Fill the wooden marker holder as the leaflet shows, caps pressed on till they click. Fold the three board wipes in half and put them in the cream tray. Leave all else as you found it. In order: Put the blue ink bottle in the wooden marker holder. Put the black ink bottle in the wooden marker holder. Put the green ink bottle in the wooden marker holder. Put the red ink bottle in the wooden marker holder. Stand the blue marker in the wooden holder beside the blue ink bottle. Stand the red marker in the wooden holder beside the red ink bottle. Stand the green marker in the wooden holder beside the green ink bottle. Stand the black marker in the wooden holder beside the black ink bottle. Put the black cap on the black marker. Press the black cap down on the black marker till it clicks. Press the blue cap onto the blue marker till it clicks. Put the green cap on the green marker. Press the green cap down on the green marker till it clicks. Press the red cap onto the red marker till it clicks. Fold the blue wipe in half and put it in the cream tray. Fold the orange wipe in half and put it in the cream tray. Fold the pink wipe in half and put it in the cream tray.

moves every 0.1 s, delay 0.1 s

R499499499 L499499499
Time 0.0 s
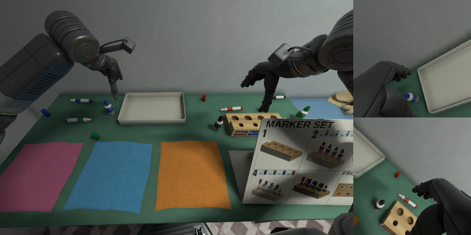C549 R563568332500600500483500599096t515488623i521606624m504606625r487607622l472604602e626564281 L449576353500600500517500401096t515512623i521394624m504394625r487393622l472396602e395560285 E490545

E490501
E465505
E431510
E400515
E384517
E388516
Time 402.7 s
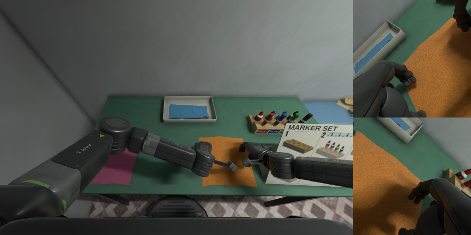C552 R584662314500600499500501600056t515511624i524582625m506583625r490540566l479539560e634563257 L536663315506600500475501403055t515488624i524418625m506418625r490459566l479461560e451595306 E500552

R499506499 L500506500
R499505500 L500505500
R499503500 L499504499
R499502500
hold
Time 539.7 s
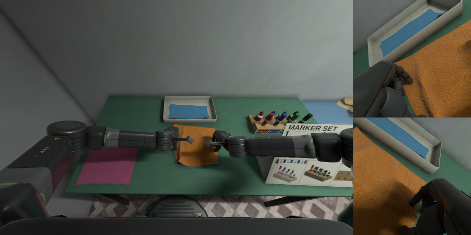C552 R552666334491600500504500600026t514516624i515570625m506543570r490540562l479539556e618576285 L501666339514599498491499400046t515496624i515414626m506456574r490460566l479461559e418593303 E500552

Lt501480499i501517499r500500497
Rm500500502r500500501 Lt501483499i502518499m500500497l501500497
Ri500502501 Lt500490499i501513499m500500497r500500497
Lt500495500i501510499m500500497r500500497l501500498
L499503497t500499500i500507499m500500497l500500498
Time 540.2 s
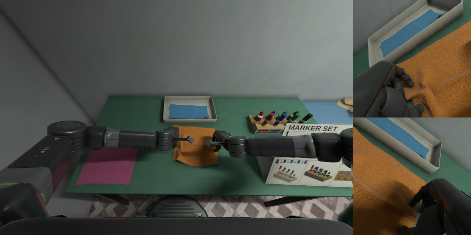C552 R552666334491600500504500600026t514516624i515570625m506543572r491540564l479540558e618576285 L502666339514599498491500400021t515476623i516425625m506456570r491460562l480461556e418593303 E500552

Li500506499m500500497r500500497l500500498
Lt500501500r499499498l500499499
Rr499500501 Li500504500r499498500l500499500
Rt501506500i500502500l500500501 Lm500500502l500499501
Rt501511499i500496499 Lt500495500i501510499r500499502
Rt501518497i501489497m500500498r500501497l500500498 Lt501488498i502517497m500500501r500499500
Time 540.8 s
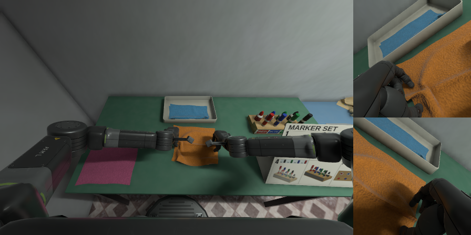C552 R552666334491600500504500600025t515516625i516570625m506543572r490540565l478540559e618576285 L502666339514599498491499400019t515476624i515426625m506456568r490459561l479460555e418593303 E500552

Rt502525495i502483495m500500497r500500497 L498502498t501483496i502522495m500499498r500499498l500500498
Rt502524495i502485496m500500497l501501497 Lt501484496i502519495m500500497
R500501501t501517496i501490498m500500497r500500497l501501498 L499501499t501487496i502512496m500500497r500499497
Rt501510498i501494499m500500497l501501498 Lt500492498i501507498m500500497r500499497l500499498
R499501499t500508498i500494499m500500497r500501497l500500498 Lt500492498i501507498
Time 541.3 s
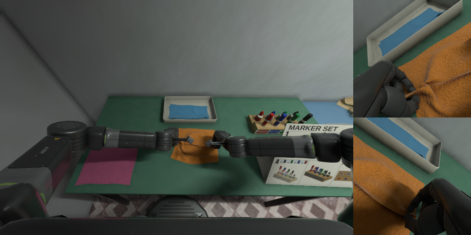C552 R552667334491600500504500600000t516538621i518554621m506543568r490541560l479541555e618577285 L501667338514599497491498400000t517461621i517446622m506456565r490457558l478459553e418593302 E500552

Rt501509498i501493498m500500497r500501497l500500498 L500501499t500491498i500508498m500499498
R499502499t501510497i501492497m500500497l500500498 Lt500490497i501509497l500500499
Rt501511497i501491497r500501497l500501498 Lt501489497i502510497
Ri501490497m500501498l500501498 L499501500t501488496i502511496
hold
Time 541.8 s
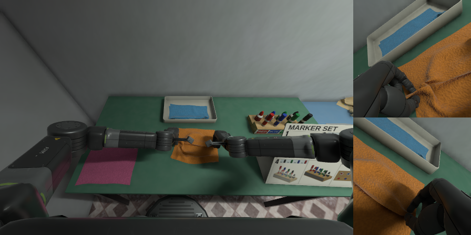C552 R552667335491600501504500600000t515539622i517554622m506543564r490542557l478541552e618577285 L502667339514599497491499400000t517460622i517446623m506455563r490457556l478459551e418593303 E500552

Rt502512496i502489496r500501499 Li502512495
R500502498i502488496m500501499 Lt501487495
Rt501513496
hold
Rt501514495i502487495
Rt502515495
hold
Rt502515494
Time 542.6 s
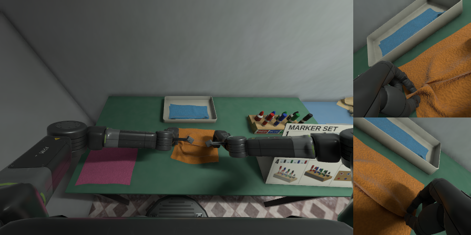C552 R552666334491600501504499600000t515539623i517553623m506545562r490543556l478542551e618577285 L502667339514599497491498400000t517460622i518446623m506455563r490457556l478459551e418593302 E500552

R501502499t502516494i503486494
hold
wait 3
R499501498 L500500499
R499500498 L500499499
R499498499 L500496500
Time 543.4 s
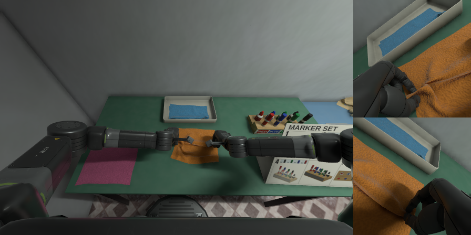C552 R552666334491600501504500600000t517539623i519553624m506545562r490543556l478542551e618577285 L501667339514599497491498400000t517460622i518446623m506455563r490457556l478459551e418593302 E500552

R500496499 L499494500
R500493499 L499492500
R499490499 L499491499i501513495
R499489499 L499489499
R499489499 L499489499
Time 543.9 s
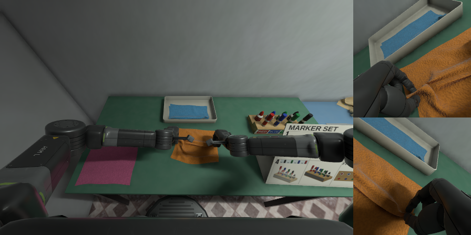C552 R552663334491600500504500600000t517539623i519553624m506545562r490543556l478542551e619575284 L501663339514599497491498400000t516460622i517446623m506455563r490457556l478459551e417592303 E500552

R499490499 L499490499
R499490499 L500491499t501486495
R499490499 L500490499
R500490499 L500490499i502513495
R499491499 L499491499
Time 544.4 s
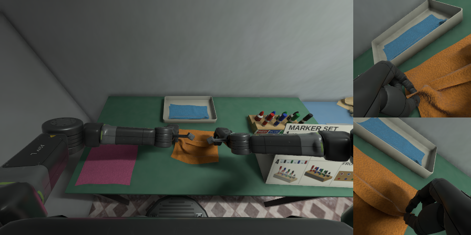C552 R552659334491600500504500600000t517539623i519553624m506545562r490543556l478542551e620573283 L502659338514599497490498400000t516460623i517446623m506455563r490457556l478459551e416590303 E500552

R499492499 L499492499
R499494499 L499494499t501485494i503514494
R499496500 L499496499
R499497499
L499498499
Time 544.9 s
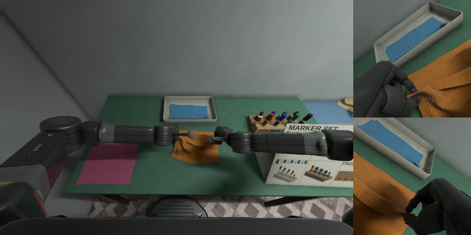C552 R552657334491600500504500600000t517539623i519553624m506545562r490543556l478542551e620572283 L501657338514599497491498400000t517461623i519446624m506455563r490457556l478459551e416589304 E500552

hold
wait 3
R499498499 L499498499
R499496499 L499496499501500500500
R499492500 L499493499e499496502
R499489500 L499490499e498493503
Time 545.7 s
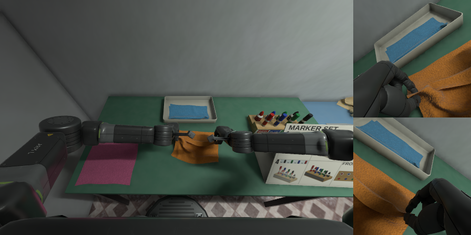C552 R552656334491600500504500600000t517539623i519553624m506545562r490543556l478542551e621571283 L501656338514599498491499400000t517461623i519446624m506455563r490457556l478459551e416588304 E500552

R499486499 L499486499e497492503
R500483499 L499483499e497491503
R500480500 L499480499e497491503
R499478500500499500500 L499479499e497490504
R499478500 L499478499501499500500e497490504
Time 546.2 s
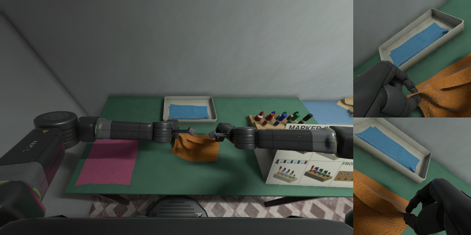C552 R552648334491600500504500600000t517539623i519553624m506545562r490543556l478542551e623567282 L501648338514599498491499400000t517461623i519446624m506455563r490457556l478459551e414584305 E500552

R499478499 L498477499
R499477500e504486499 L498477499
R498478500e502486501 L498478500
R498478502501499500500 L498479502501499499500
R498479504502499500500 L497479503
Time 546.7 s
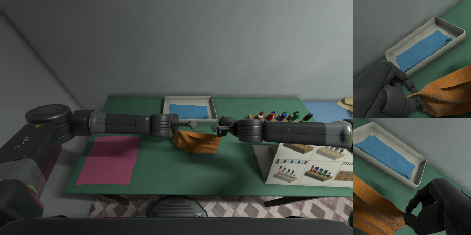C552 R552637335491600501503500600000t517539623i519553624m506545562r490543556l478542551e624561281 L501637339514599499492501400000t517461623i519446624m506455563r490457556l478459551e413579307 E500552

R498479506502499499500 L497480503502499500500
R497480507503498499500 L497480504503499500500
R496480508 L496480506503499500500
R497480509503498500500 L495481507503498500500e497488503
R497481510503499500500i500485494 L496482507503498500500
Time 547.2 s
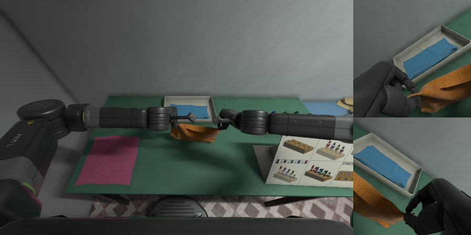C552 R551629338492600504501496600000t517539623i519553624m506545562r490543556l478542551e624558281 L499629341514599503494504400000t517461623i519446624m506455563r490457556l478459551e412576308 E500552

R497484510503499500500 L496484508503499500500
R496488513503499500500 L496487510503499500500
R496491515504499500500t501517493i502485493 L496491514503499500500
R496494518504499500500 L496494516504499499500
R497496519504499500500e494498508 L496496517504499499500
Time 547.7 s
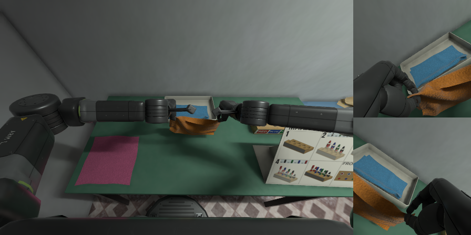C552 R550622346492599510499490599000t515539623i517553624m506545562r490543556l478542551e623556283 L498622348514599509496510401000t517461623i519446624m506455563r490457556l478459551e411572308 E500552

R496496519504499500500 L496497517504499500500
R497496519504499500500 L497497518504499500500
R497497519504499500500 L497497517504499500500
R497497519504499500500 L497497517504499500500
R496496519504499499500 L496497518504499500500e500497501
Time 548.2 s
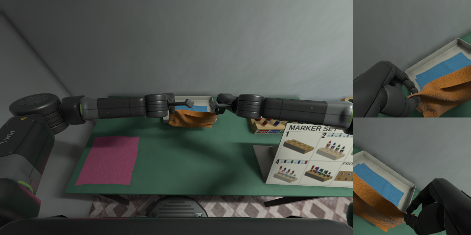C552 R549622356491598516497484599000t515539623i517553624m506545562r490543556l478542551e620556287 L497621357514598516498516401000t517460623i519446624m506455563r490457556l478459551e411572308 E500552

R496496520504499500500 L496497518504499499500e502495502
R497497520504499500500 L497497518504499499500e503497502
R498498520504500500500 L497497518504499500500
R498498519504500500500 L498497519504500500500
R498498519504500500500 L499498519504500500500
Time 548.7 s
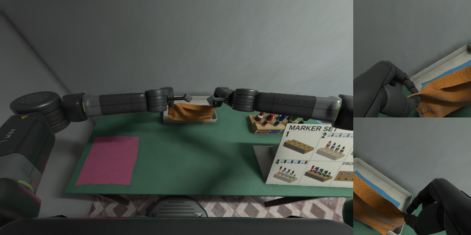C552 R547621367492597522496478597000t515539623i517553624m506545562r490543556l478542551e617557291 L496621367514597522499522403000t517460623i519446624m506455563r490457556l478459551e412571309 E500552

R499499519504500500500e492502508 L499499519504500500500
R499499519504500500500e492501508 L499499519504500500500
R499498520505500500500e492501508 L498499520504500500500
R499499519505500500500 L499499520504500499500
R499499519504500500500 L499499520505500499500
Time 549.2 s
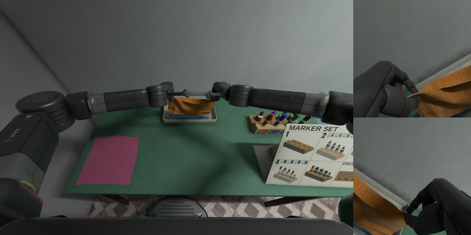C552 R547620377491595529496471596000t515539623i517553624m506545562r490543556l478542551e614558294 L495621377514595528499528404000t517460623i519446624m506455563r490457556l478459551e415571310 E500552

R499499519504500500500 L499498519505500500500
R499498520504500500500 L499499519504500500500
R500499520505500500500 L499499519504500500500e508499503
R499498520505500500500 L499499519504500500500e508499503
R499499519504500500500 L499499520505500500500e509500503
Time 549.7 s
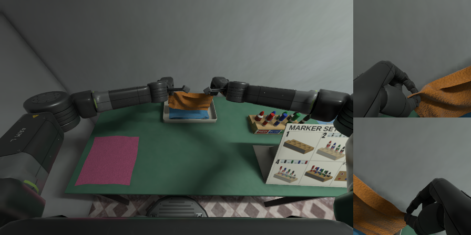C552 R547621387491593535496465593000t515539623i517553624m506545562r490543556l478542551e610561297 L496621388514593534499535406000t517460623i519446624m506455563r490457556l478459551e418572311 E500552

R499500519504500500500 L499500520504500500500
R499500519504500499500 L499501519504500500500
R499501519504500499500 L499501519504500500500
R499501520504500500500 L499502519504500499500
R500502519504500500500i503484493 L499502519504500499500
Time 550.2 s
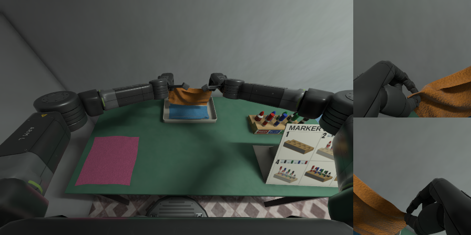C552 R547622397492591540495459591000t515539623i517553624m506545562r490543556l478542551e605564301 L495622398514591540499540409000t517460623i519446624m506455563r490457556l478459551e423573312 E500552

R500502519504500500500 L500502519504500500500
R500502519504501500500e486506508 L499501519504499500500
R499502519504500500500e485505509 L500501519504500500500
R499501518504500500500t501516494 L499502518504500500500
R499501516503500500500 L499502516503500500500
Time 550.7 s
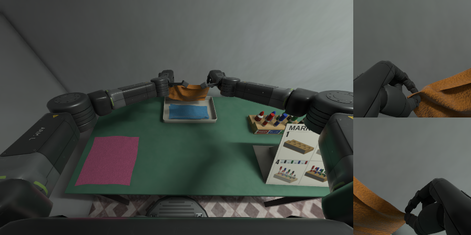C552 R547623407492589546495454589000t516540623i520552624m506545562r490543556l478542551e599566304 L496623408514588545499546411000t517460623i519446624m506455563r490457556l478459551e429575313 E500552

R499501513 L499501513e514500502
R500500511502500500500 L499500510502500500500e511498502
R499500507502500500500 L499499507502500500500
R500500504 L500500504
hold
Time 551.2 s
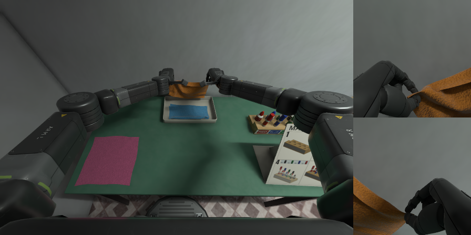C552 R547624413492587548496452587000t516540623i520553624m506545562r490543556l478542551e595569306 L496624413515587547499548412000t517460623i519446624m506455563r490457556l478459551e434575313 E500552

hold
hold
hold
hold
hold
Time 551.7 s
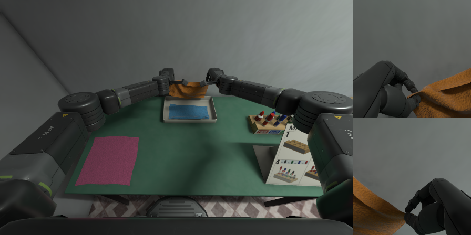C552 R547624413492587548496451587000t516540623i520553624m506545562r490543556l478542551e594569306 L496624413514587548499548412000t517460623i519446624m506455563r490457556l478459551e434576314 E500552

hold
hold
L499498499
hold
hold
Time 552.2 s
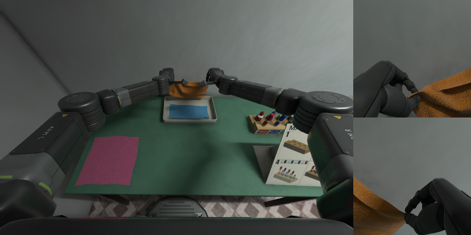C552 R547624413492587548496452587000t516540623i520553624m506545562r490543556l478542551e594569306 L496624414514587548499548412000t517460623i519446624m506455563r490457556l478459551e434575314 E500552

hold
hold
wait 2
R499499499 L499500498
R499501499 L499501498
R499503498 L499503498
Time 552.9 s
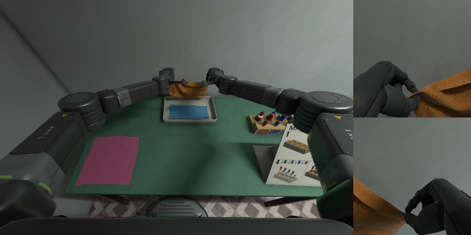C552 R547624413492587548496451587000t516540623i520553624m506545562r490543556l478542551e594569306 L496624413514587548499548412000t517460623i519446624m506455563r490457556l478459551e434576314 E500552

R500505498 L500505498500499499500
R500507498499500500500 L501508498
R501510497 L502510498499500500500
R500512497498500500500 L501511498498500500500
R501513497 L501513497498500500500
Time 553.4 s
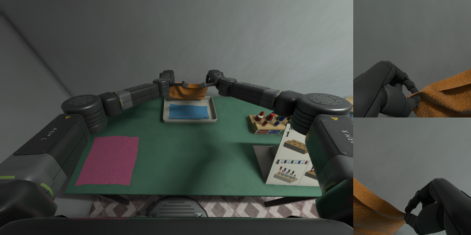C552 R548628412492588547496453588000t516540623i520553624m506545562r490543556l478542551e594571306 L496628413515587547500547412000t517460623i519446624m506455563r490457556l478459551e436578313 E500552

R500512496499500500500 L500513495498500500500
R500513494499500500500 L500513494
R499513493498500500500 L500512493499500500500
R500512493 L500512493499500500500
R499513494498500500500 L499513494498500500500
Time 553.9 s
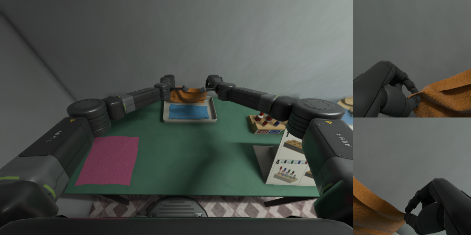C552 R548635411491589544496455589000t516540623i520553624m506545562r490543556l478542551e593575305 L497635411514588544500545411000t517460623i519446624m506455563r490457556l478459551e437582312 E500552

R500513495498500500500 L499513496498500500500
R499513497498500500500e493502503 L499513497498500500500
R499513496498500499500e493502502 L499513496498500500500e506502500
R499511494498500499500 L499513493498500500500
R499510491498500500500 L499510491498500500500
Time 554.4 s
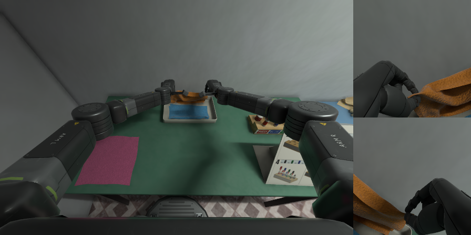C552 R548642409492591541495458591000t516540623i520553624m506545562r490543556l478542551e591577305 L497642409514590541499542409000t517460623i519446624m506455563r490457556l478459551e439584311 E500552

R500510489 L499510489
R499510489499500500500 L499510489499500500500
R499510489499500500500 L499510489499500500500
R499510489499500500500 L500510489
R500510489499500500500 L499510489499500500500
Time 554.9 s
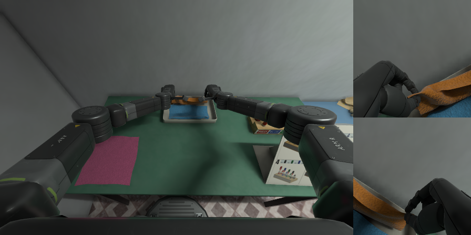C552 R548648404492592539495460592000t516540623i520553624m506545562r490543556l478542551e593580303 L497648405514591539499540408000t517460623i519446624m506455563r490457556l478459551e437587310 E500552

R500509489499500500500 L499510489499500500500
R499510488499500500500 L499509489499500500500
R499510488498500500500 L499510488498500500500
R499509488 L499509487
R499508487498500500500 L499508487498500500500
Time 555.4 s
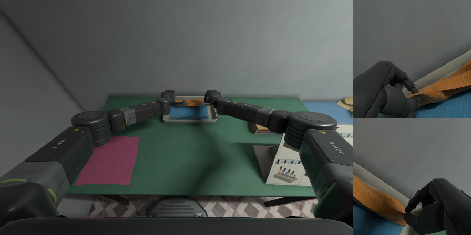C552 R548653399492592537496462593000t516540623i520553624m506545562r490543556l478542551e595583301 L497653400514592537499537407000t517460623i519446624m506455563r490457556l478459551e435590308 E500552

R499508487498500500500 L499508487498500500500
R500507488498500500500 L500507487498500499500
R500507487498500500500e503500499 L499508487498500500500
R499507487498500500500 L499507488498500500500e497501499
R499507488498500500500 L499508488498500500500e498500499
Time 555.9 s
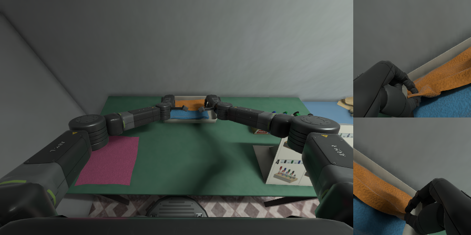C552 R548658393491594534496465594000t516540623i520553624m506545562r490543556l478542551e597584299 L497658394514593534499534406000t517460623i519446624m506455563r490457556l478459551e433592306 E500552

R499507489498500500500 L500506489498500500500
R500505491498500500500 L500505490498500500500
R499504492 L500504492
R500502494 L499502494499500500500
R499501496 L499501496
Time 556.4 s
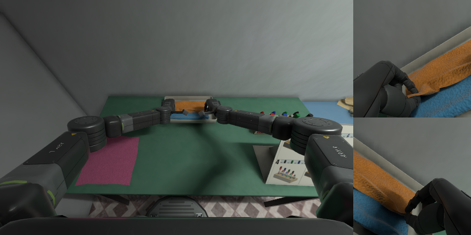C552 R548661389491595532496468595000t516540623i520553624m506545562r490543556l478542551e598585298 L497661390514594531500532405000t517460623i519446624m506455563r490457556l478459551e432593306 E500552

hold
hold
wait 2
R500498498499500499500
L500499498
R499498497 L499498497
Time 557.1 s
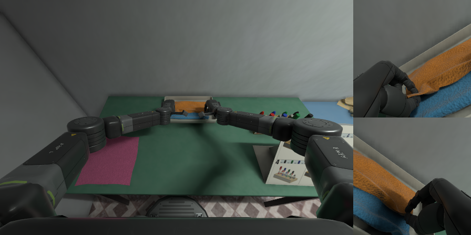C552 R548662388492595531496469595000t516540623i520553624m506545562r490543556l478542551e598585298 L497662389514594531499531405000t517460623i519446624m506455563r490457556l478459551e431593306 E500552

R499498495 L499498495
R499498493501500500500 L499498494
R499497492 L499498492
R499497492 L499497492501500500500
R499497492 L499497492
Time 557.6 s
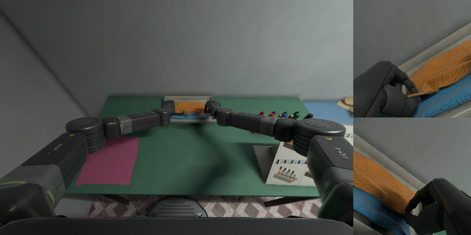C552 R548661386492595531496468595000t516540623i520553624m506545562r490543556l478542551e600585296 L496661386514594531500531405000t517460623i519446624m506455563r490457556l478459551e429593305 E500552

R499498493501500500500 L500498493
R499498494 L499499494
R499498496 L499499496
R500498497 L499499497
L499498498
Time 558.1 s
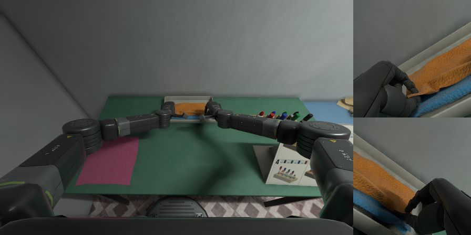C552 R548661384492594532496467594000t516540623i520553624m506545562r490543556l478542551e602585295 L496661384514594532500532405000t517460623i519446624m506455563r490457556l478459551e428594304 E500552

hold
R499499499
hold
hold
Rt501513495i499486494m500500501r500500501 L500499499501501500500t499488495i500512495m500500501l500500501
R499498499t500503498i498496497m500499505r500499504l501498502 Lt499498499i499502499m500501505r500502504l501502502
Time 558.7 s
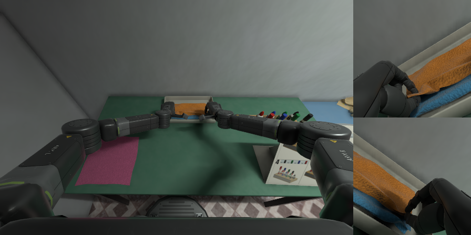C552 R548661383492594532496467594000t515540623i519553624m506545563r490543556l478542551e602586295 L496661384514594532499532405000t517460623i518446624m506455563r490457556l478459551e428594304 E500552

Rt500491501i498510501m500498508r500498509l500499504 Lt498509501i497491501m500502508r500504506l501502505
R499497499t501486501i498514501m500499506r500499506l500498505 L499498499t499513502i498487502m500501506r500502505l501502507
Rt501485502i497516502m500500504r500499503l500499504 L499497499t498514502i497486502r500500503
R499497499t500492501i498508501m500500502r500500502l500500502 L499496499t500508501i499492501m500500502r500500502
Ri499502500m500500502l501500502 Lt500502500i500498500m500500502r500500502l500500502
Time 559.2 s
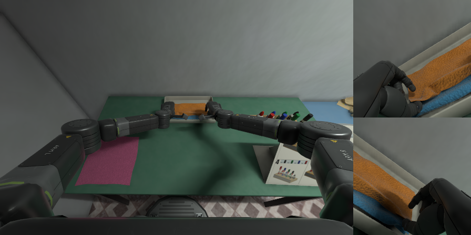C552 R548660383492594532496467594015t515526624i515568626m506543571r490541563l478539557e602585295 L496660384514594532499533406014t515474625i515432626m507457571r490460563l479461558e427594304 E500552

R500497499m500500502 Lm500500502r500500502
Rm500500502r500500502 L500498499m500500502r500500502
Rm500500502l500500502 Lm500500502r500500502
R499498499m500500502r500499501 L500497498
R499497498 L499497498
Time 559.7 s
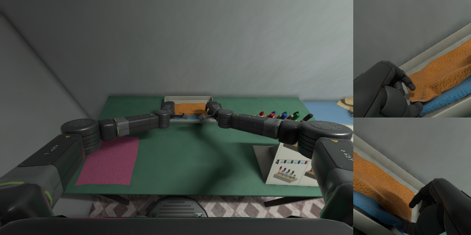C552 R548660383492594532496467594014t515526624i515568625m507543573r490541566l479539559e602585295 L497660384514594532499533406014t515474624i516433626m507457574r490460566l478461560e427594304 E500552

R499496497 L499496497
R499495496 L499495496
R499493495 L499493495
R499491494 L499491495
R500491494 L499490494
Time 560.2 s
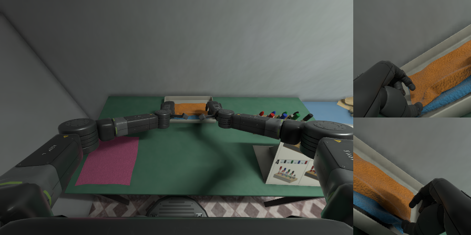C552 R548657382492594532496467594014t515526624i515568625m507543574r490540566l478539559e604584294 L496657382514594532499533406014t515474624i516433626m507457574r490460566l478461560e425593304 E500552

R499490493 L499490493
R500490493 L499490492
R499490492499499500500 L500490492499500499500e494493502
R499490492 L499490493
R499490493499500500500 L499491493499500500500
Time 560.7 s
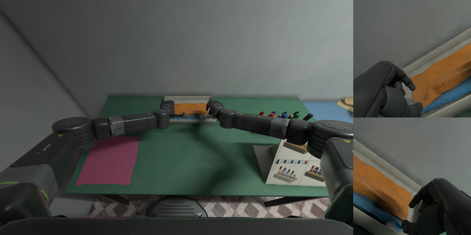C552 R548653379492595531495468595014t515526624i515567625m507543574r490540566l478539559e607581293 L496653379515594532499532405014t515474624i516433626m507457574r490460566l478461560e422591305 E500552

R499490493499500500500e504491501 L499491493499500500500
R499489494498500500500 L499489494498500500500
R500489495 L499489495498500500500
R499490495498500500500 L499490496498500500500
R499492496 L500492496
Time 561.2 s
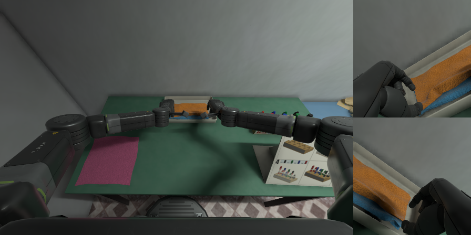C552 R548649376492595529495470595014t515526624i515567625m507543574r490540566l478539559e609577293 L496649377515595529499530404014t515474624i516433626m507457574r490460566l478461560e420588305 E500552

R499493497499500500500 L500493497499500500500
R500495498499500500500 L500495497
R500496499
hold
R499498499 L499498499
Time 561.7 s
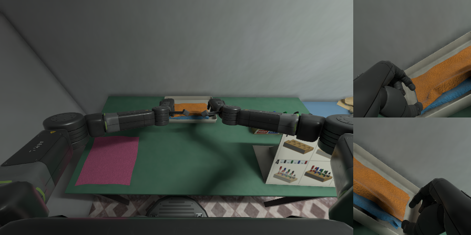C552 R548647375491596528495472596014t515526624i515567625m507543574r490540566l478539559e610576293 L496647376515595528499529404014t515474624i516433626m507457574r490460566l478461560e419588305 E500552

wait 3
B501504500
B502516500
B505532499
B507543499
B507546499
